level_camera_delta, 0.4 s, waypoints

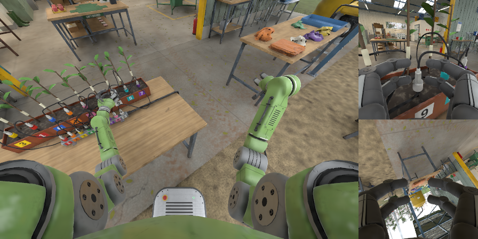R 473 439 538, 36 57 74, -65 -41 64, 34, tips 18 -25 131, 18 24 131, -18 25 131, -18 -24 131. L -473 559 625, -10 -5 99, 100 0 10, 24, tips 19 20 130, 18 -20 130, -18 -20 131, -18 20 131. Base. Head 0 55. Camera 1520, 0 82 57, 100 0 0

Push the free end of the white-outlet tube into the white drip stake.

R500499498500500500550t500474514i500529515m500529515r500471515 L509413444501502502499t500500500i500500500m500501500r500501500 B500500500
